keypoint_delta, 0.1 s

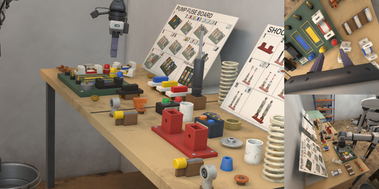R -87 340 1725, -6 100 -4, -9 4 100, 50. Base. Camera 1208, 2 28 96, 100 -6 0

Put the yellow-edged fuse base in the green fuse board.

R522512520478496496498500496 B500500500
